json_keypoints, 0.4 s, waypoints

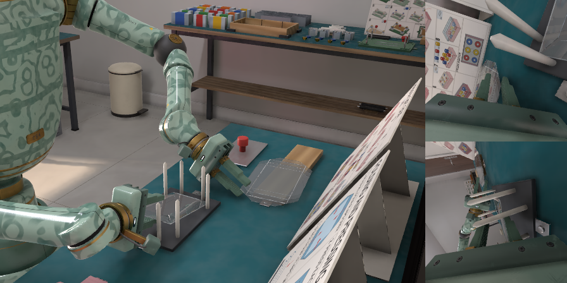R 548 -109 56, 8 95 -31, -2 -31 -95, 34. L 656 94 30, 86 -18 -47, -48 -2 -88, 24. Base. Camera 983 -849 583, -36 84 -41, 92 40 2
{"right": {"points": [539.3, -223.2, 92.8, 549.0, -101.0, 81.8, 547.8, -117.7, 30.1]}, "left": {"points": [552.3, 115.1, 86.9, 645.3, 93.1, 11.2, 666.5, 94.1, 49.5]}, "base": [0.0, 0.0, 0.000]}

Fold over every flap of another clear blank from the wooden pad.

{"right": {"points": [539.6, -225.1, 93.1, 549.7, -97.9, 97.7, 547.8, -124.7, 14.6]}, "left": {"points": [548.9, 115.3, 85.4, 650.1, 93.5, 23.4, 661.2, 94.1, 46.7]}, "base": [0.0, -0.1, 0.000]}
